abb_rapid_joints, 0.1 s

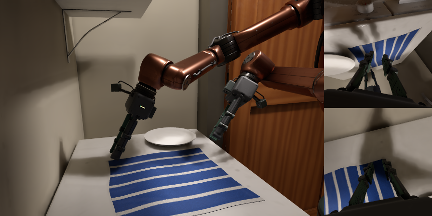R joints 58 30 -64 65 45 -58 48, 802 -181 42, 48 2 -88, 6 -100 0, 30. L joints 53 -2 -82 89 11 -110 71, 503 -130 83, 63 24 -74, 19 88 44, 30. Torso joints 516. Camera 800 416 290, -22 -95 -21, -97 23 -2
T_ROB_R: MoveAbsJ [58.0,30.3,-64.2,64.7,44.9,-57.5,48.1], vmax, fine, tool0;
T_ROB_R: g_MoveTo 29.6;
T_ROB_L: MoveAbsJ [53.0,-2.1,-81.7,88.9,10.5,-110.3,71.4], vmax, fine, tool0;
T_ROB_L: g_MoveTo 30.0;
Set_torso [515.6];

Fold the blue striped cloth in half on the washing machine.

T_ROB_R: MoveAbsJ [58.1,30.2,-64.2,64.6,44.9,-57.5,48.1], vmax, fine, tool0;
T_ROB_L: MoveAbsJ [52.4,-2.2,-80.7,88.3,10.1,-107.6,72.9], vmax, fine, tool0;
